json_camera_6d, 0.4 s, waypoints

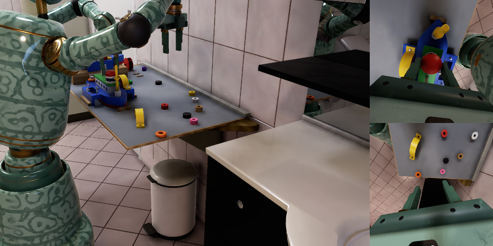R -45 -267 1246, -1 92 40, 66 -30 69, 55. L -328 -227 1536, 5 95 30, -84 20 -50, 51. Base. Camera 1331, 2 -91 -40
{"right": {"position": [-0.045, -0.267, 1.246], "rotation": [-0.749, -0.274, 0.603, 0.662, -0.296, 0.688], "gripper": 0.055}, "left": {"position": [-0.328, -0.227, 1.536], "rotation": [0.534, 0.225, -0.815, -0.844, 0.204, -0.496], "gripper": 0.051}, "base": [0.000, 0.000, 0.000]}

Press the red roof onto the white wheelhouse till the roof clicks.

{"right": {"position": [-0.045, -0.267, 1.246], "rotation": [-0.749, -0.274, 0.603, 0.662, -0.296, 0.688], "gripper": 0.055}, "left": {"position": [-0.328, -0.231, 1.534], "rotation": [0.534, 0.243, -0.810, -0.844, 0.207, -0.495], "gripper": 0.066}, "base": [0.000, 0.000, 0.000]}
